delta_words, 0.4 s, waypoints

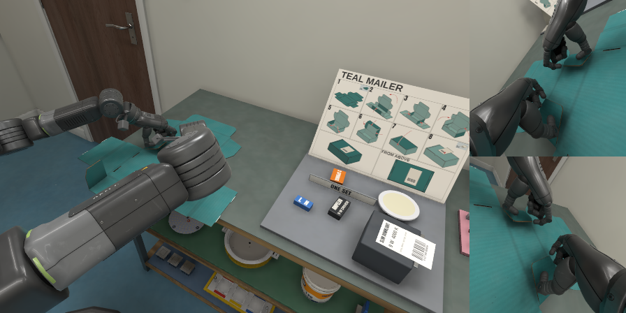R -131 622 734, -2 99 12, -16 -12 98, 25, tips 18 19 106, 16 74 108, 6 44 74, -10 41 66, -21 39 59. L -244 621 796, 12 99 5, -93 12 -36, 26, tips 17 -18 106, 16 -74 108, 6 -44 74, -10 -40 66, -21 -39 60. Base. Camera 1441, 2 65 76, 100 -3 0

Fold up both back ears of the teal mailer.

R right 0 tipaway 0 close 1t501500500i500500500m500500500r500500499l500500500 L down 1 away 1 close 1t502499500i500500499m500500500r500500500l500500500
